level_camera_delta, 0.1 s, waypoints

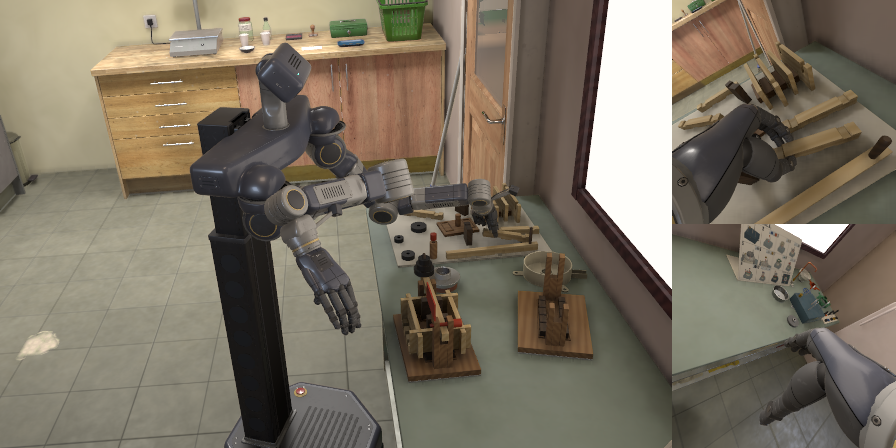R -53 789 1089, 0 100 0, 64 0 -77, 96, tips 15 -12 123, 21 106 124, 4 106 125, -13 107 122, -28 104 102. L 445 1073 1875, 27 96 -1, -5 0 -100, 17, tips 15 -30 124, 24 -61 125, 6 -62 125, -10 -40 66, -21 -40 59. Base. Camera 1908, -3 48 88, 100 7 0

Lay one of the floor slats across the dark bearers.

R500500500500499500500 L500490500500499500484t503472490i498515496m500510495r500500496l501499496 B500500500
